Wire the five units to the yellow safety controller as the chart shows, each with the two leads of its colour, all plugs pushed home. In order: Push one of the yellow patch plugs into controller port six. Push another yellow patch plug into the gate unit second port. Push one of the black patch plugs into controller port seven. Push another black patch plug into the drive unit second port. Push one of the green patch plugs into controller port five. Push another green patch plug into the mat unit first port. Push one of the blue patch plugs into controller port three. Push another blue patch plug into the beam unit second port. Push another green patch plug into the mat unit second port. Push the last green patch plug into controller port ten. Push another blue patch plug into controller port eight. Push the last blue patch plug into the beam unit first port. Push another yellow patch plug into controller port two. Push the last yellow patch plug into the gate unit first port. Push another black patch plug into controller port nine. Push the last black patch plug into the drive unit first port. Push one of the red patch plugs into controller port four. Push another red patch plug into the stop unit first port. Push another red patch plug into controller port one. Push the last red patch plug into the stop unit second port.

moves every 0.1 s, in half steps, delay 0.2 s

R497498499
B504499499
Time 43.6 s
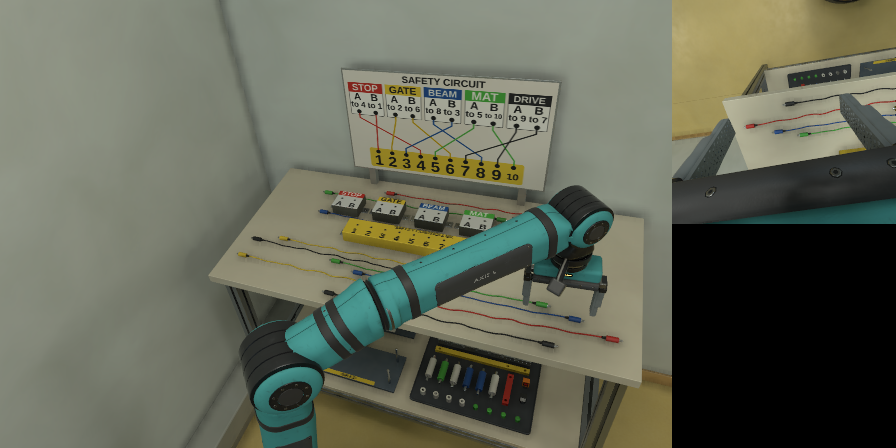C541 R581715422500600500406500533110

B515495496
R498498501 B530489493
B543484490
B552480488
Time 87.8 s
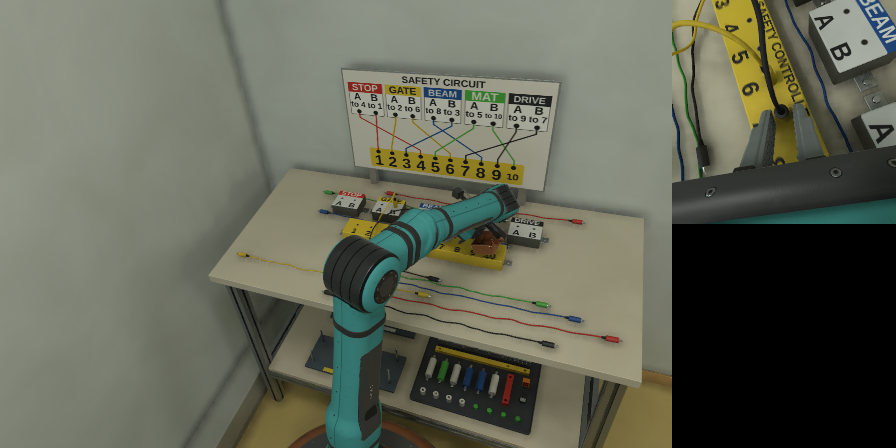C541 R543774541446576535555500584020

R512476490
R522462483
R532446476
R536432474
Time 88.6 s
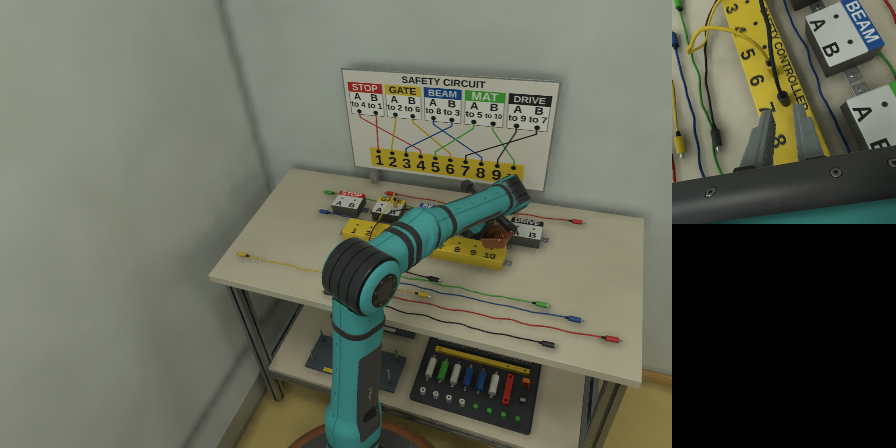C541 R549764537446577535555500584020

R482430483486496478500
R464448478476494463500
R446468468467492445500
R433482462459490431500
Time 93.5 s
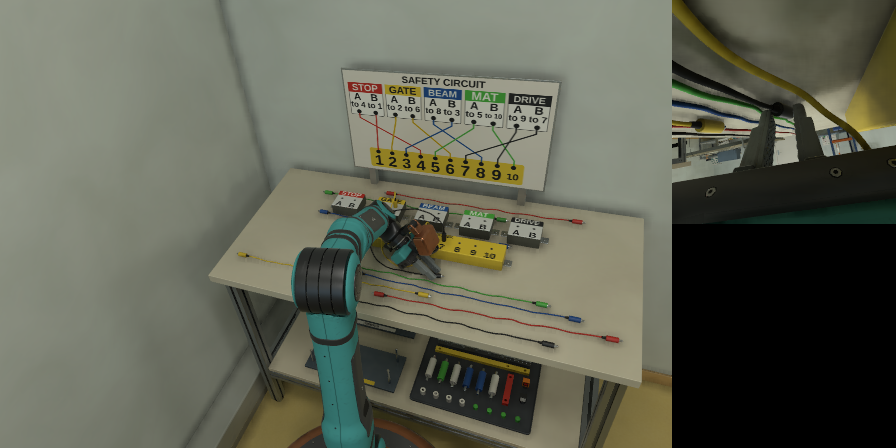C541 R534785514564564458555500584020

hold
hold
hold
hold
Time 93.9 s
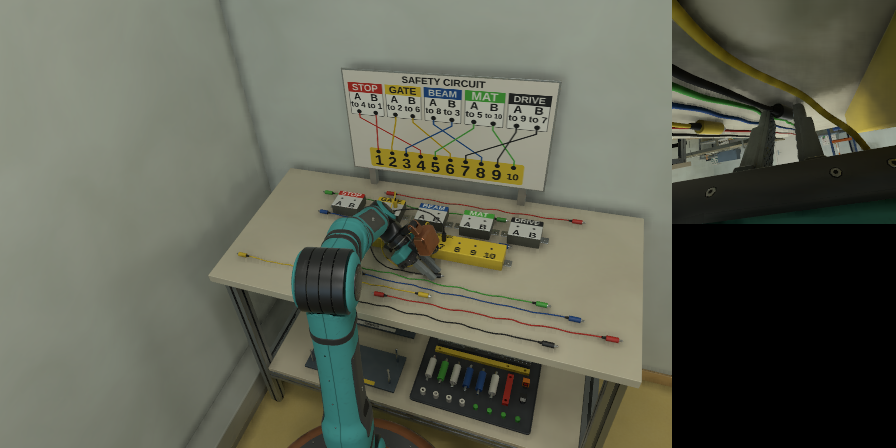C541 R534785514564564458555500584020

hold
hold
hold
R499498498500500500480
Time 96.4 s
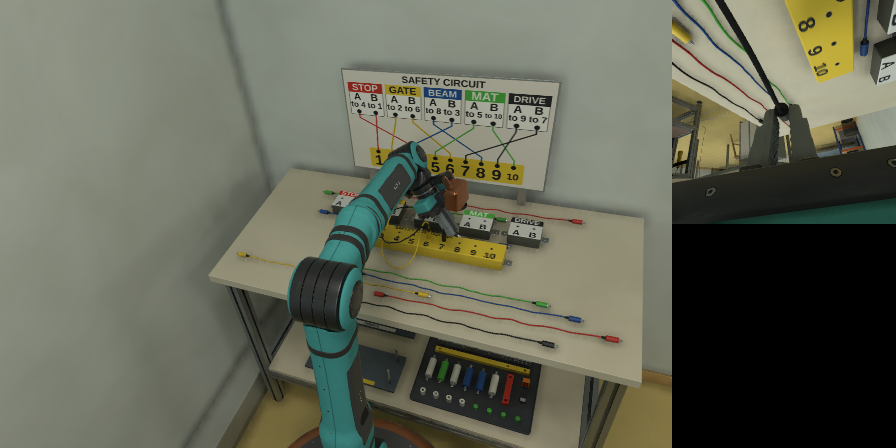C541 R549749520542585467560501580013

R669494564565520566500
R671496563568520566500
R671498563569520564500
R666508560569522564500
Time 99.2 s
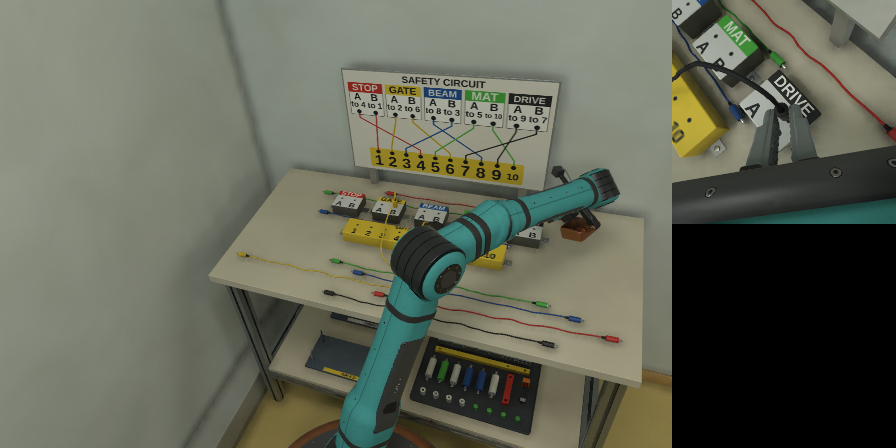C541 R609764543461577551580500560013

R498530499
R498524499
R498524499
R498526499
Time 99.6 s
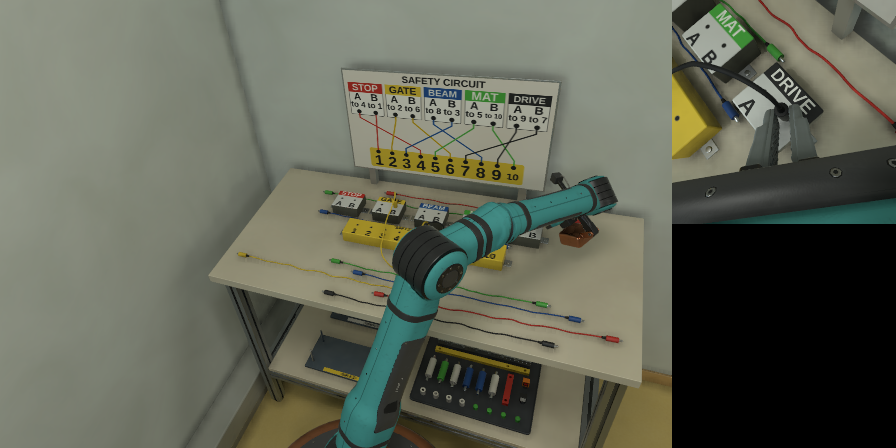C541 R609770543461577552580500560013

R497526500
R497526500
hold
hold
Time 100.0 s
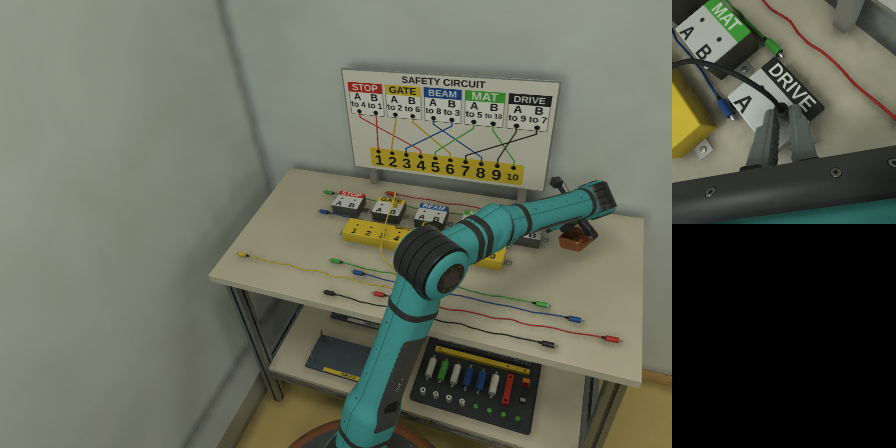C541 R609773543461576552580500560013

hold
R497504500
R497496500497500498510
R497494500497500498507
hold
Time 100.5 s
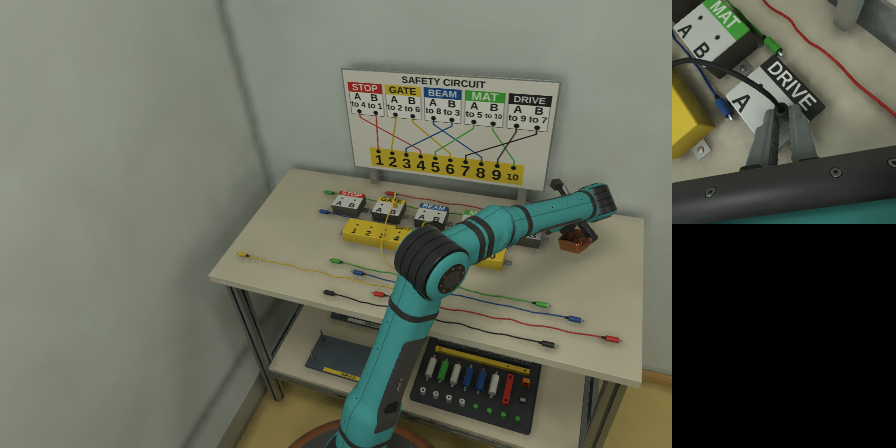C541 R609774543461576553580500560013

hold
hold
R500492497
R502488494
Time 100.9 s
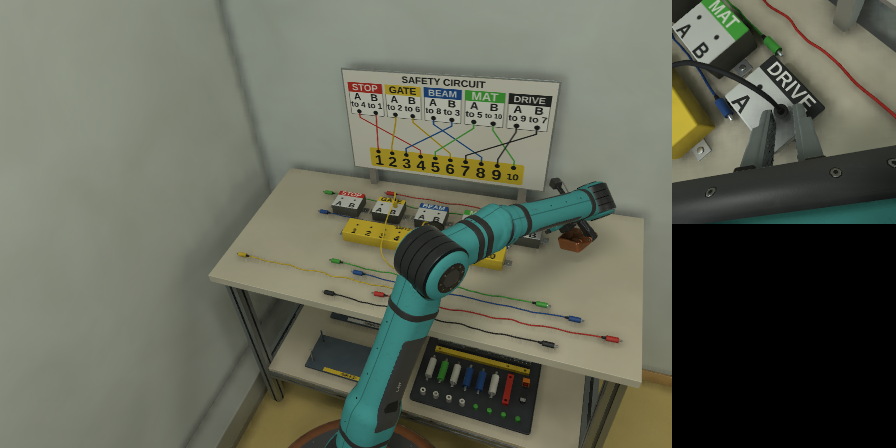C541 R609774543462577552580500560020

R509476484
R515462474
R521444466
R526430462
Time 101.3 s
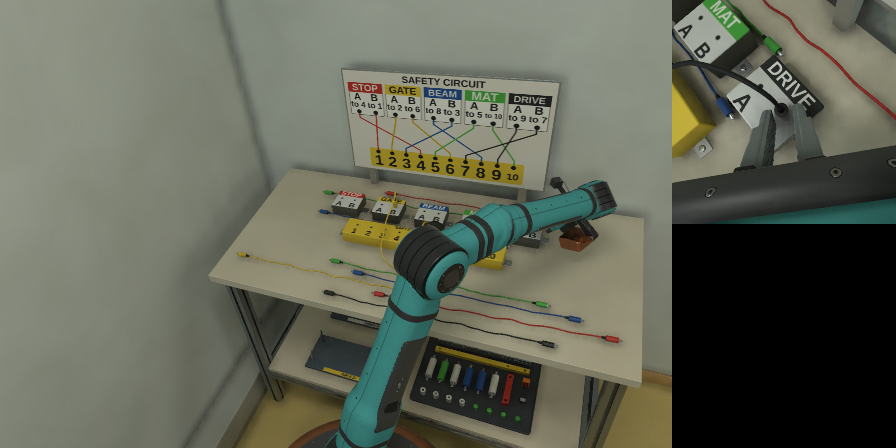C541 R610773543462577552580500560020

R522418467
R516412475
R505410486498496499500
R495414496494492495520
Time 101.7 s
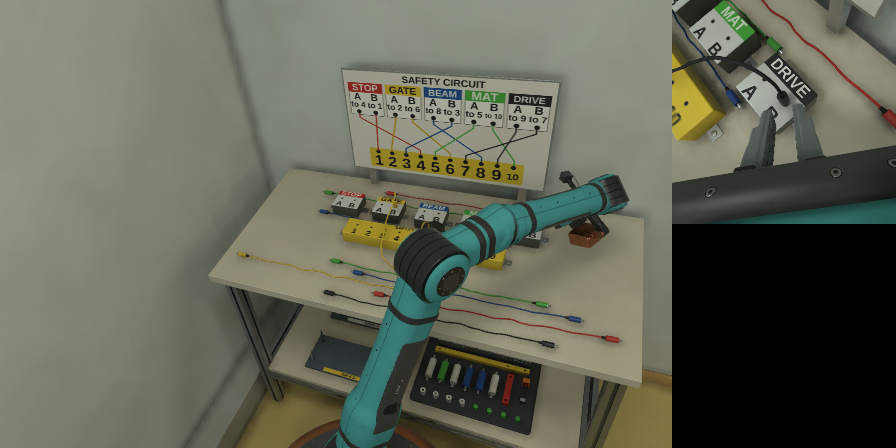C541 R614764538462577552580500560020

R482430511484480488500
R469448524476468479500
R454468538466454465500
R443482546462444456500
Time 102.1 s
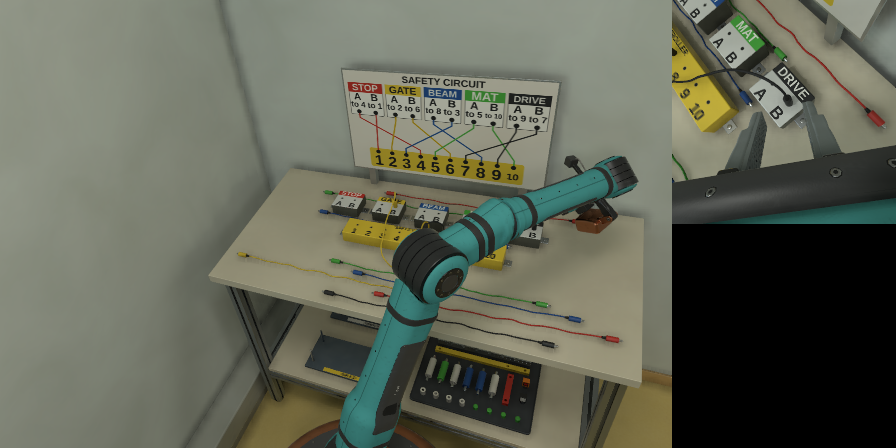C541 R614751536462579548578500563040

R436490552460438446500
R434494555462434440500
R434494555466432436500
R434496553472432433500
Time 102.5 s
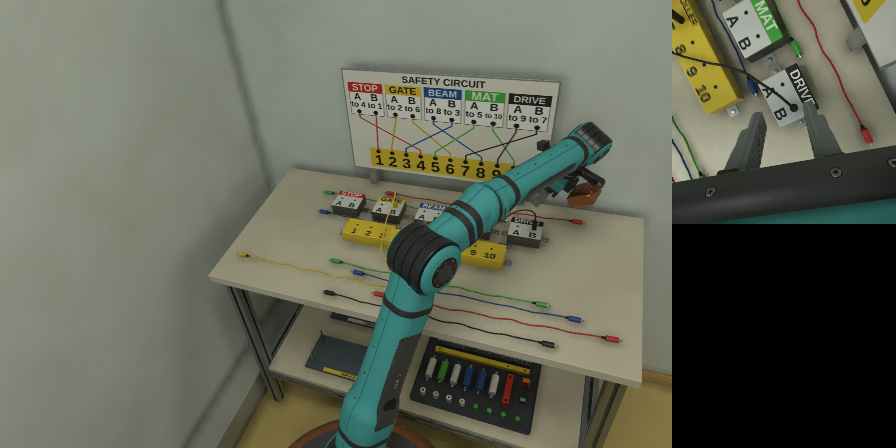C541 R608748542468591526562499578040

R432496552478432431500
R433500555485432429500
R433510553491432428500
R434526554498432429500
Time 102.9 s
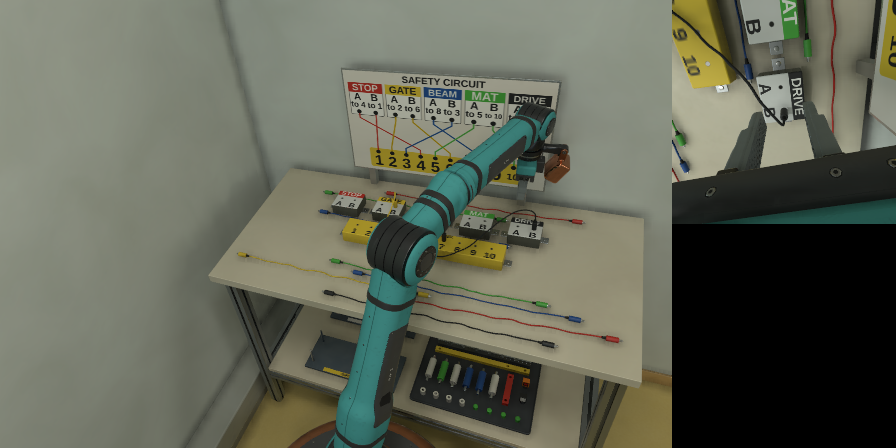C541 R597748551500600501526500597040

R442550549507434429500
R449570541511438434500
R461588530514448445500
R472594517512460459500
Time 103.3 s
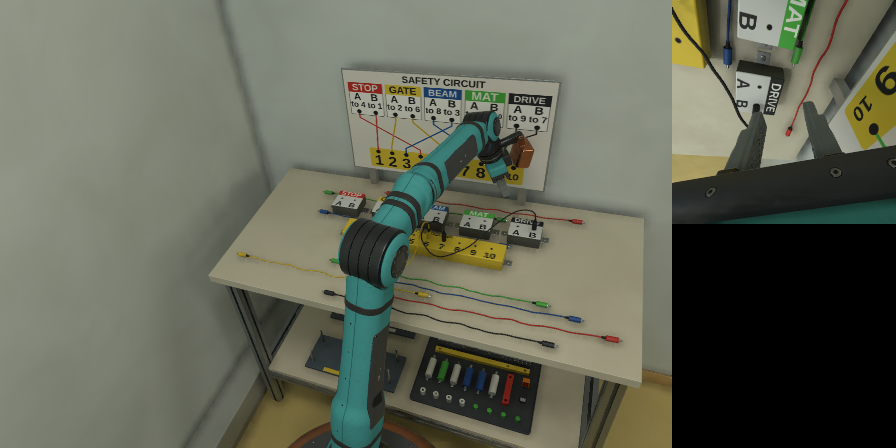C541 R588751560536593503490500599040

R483590508510474476500
R493580502506486487500
R496556499
R498534499
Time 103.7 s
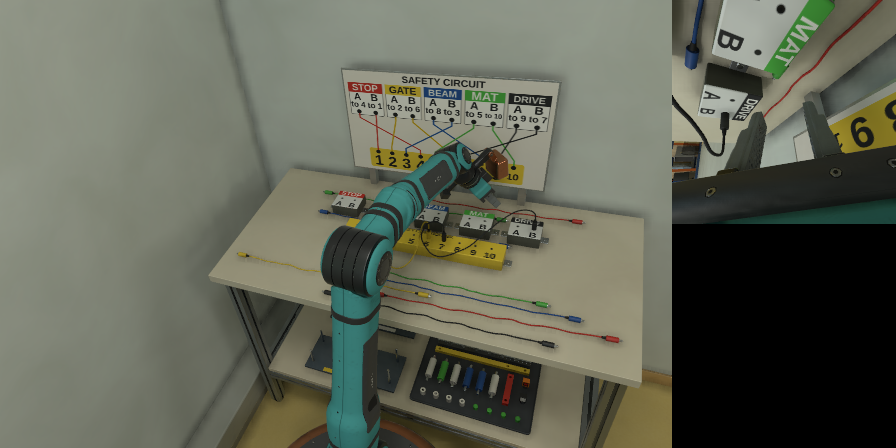C541 R583765564556580520466501594040

R499516497
hold
hold
hold
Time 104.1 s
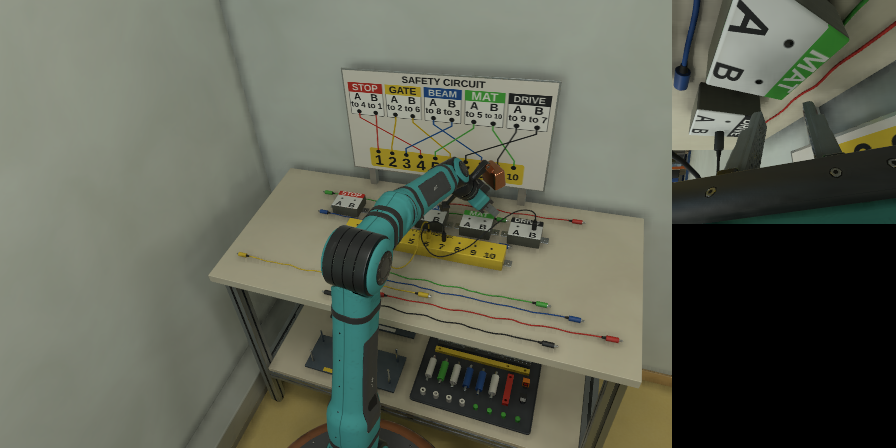C541 R583772564557579522463500593040

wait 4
R501498498
hold
hold
R502496501
R507496503
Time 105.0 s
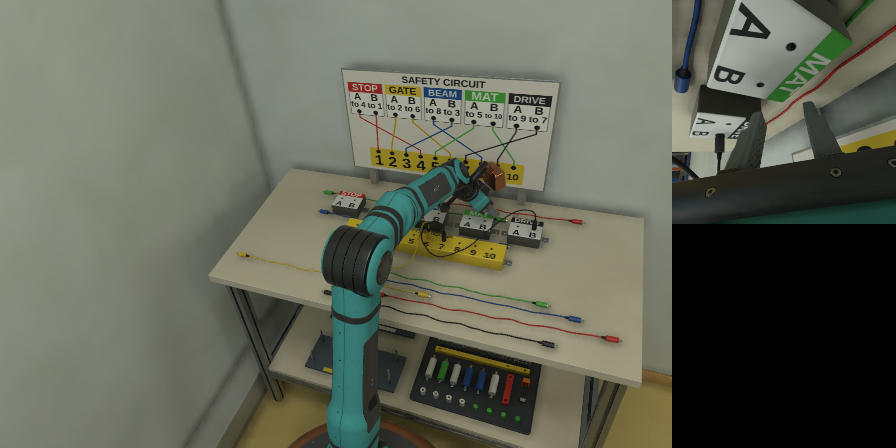C541 R583773564557579522464500593040

R519502507500498500500
R531512510
R538530513
R540548514
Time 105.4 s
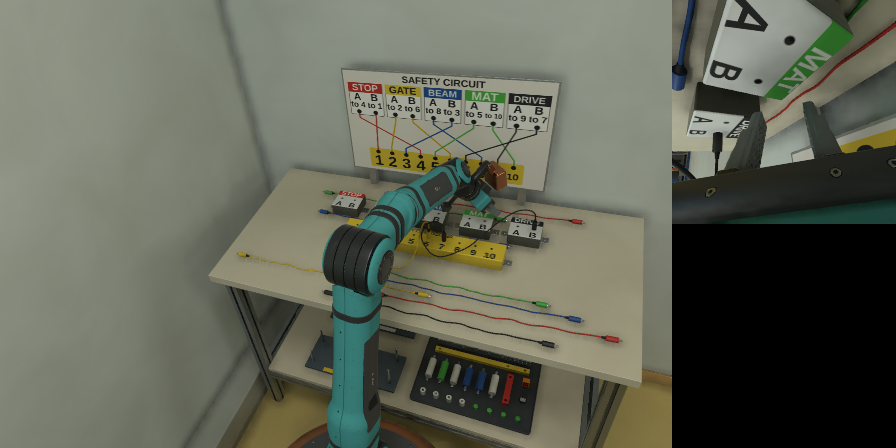C541 R584773564557579523463500593040

R534558512
R526560510
R517546507
R511528504
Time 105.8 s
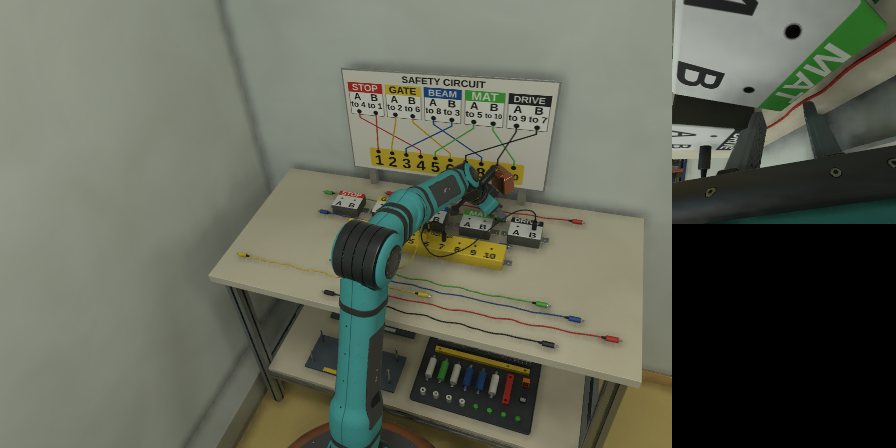C541 R590779566557579523463500593040

R506514500
hold
hold
hold
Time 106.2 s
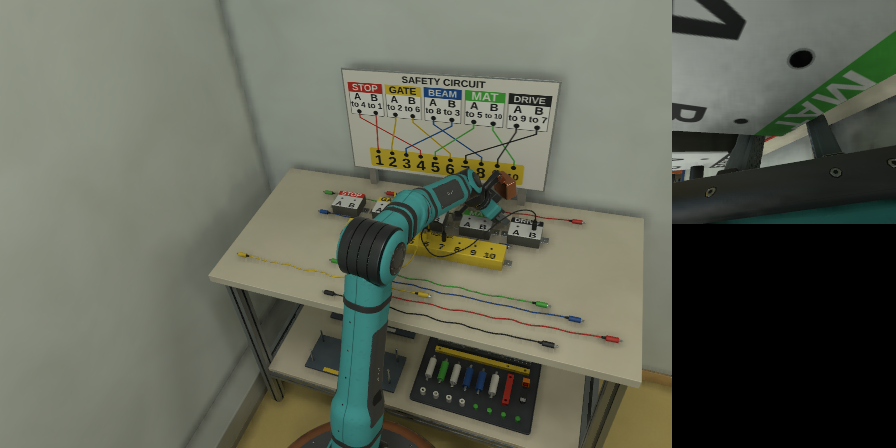C541 R592785567557579523463500593040

hold
R498498499500500500460
hold
hold
R498498499
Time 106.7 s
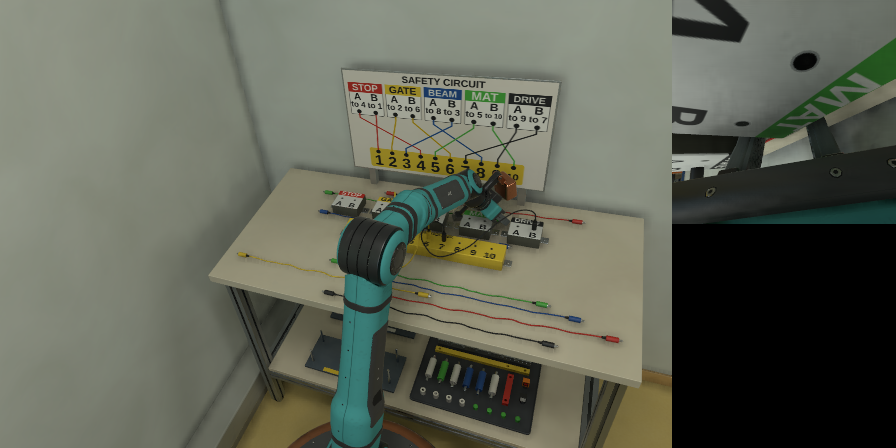C541 R592786567557579523463500593027

hold
hold
R496498499
R496492499
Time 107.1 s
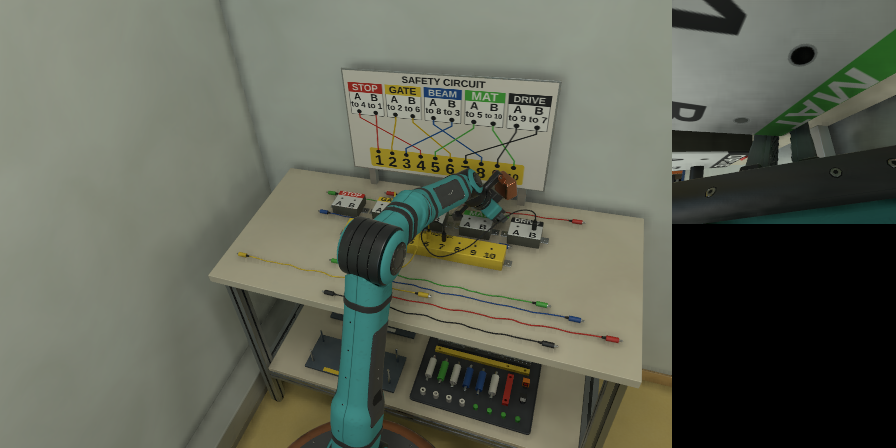C541 R593785567557579523463500593012

R496478499
R496460499
R499440497
R499428497
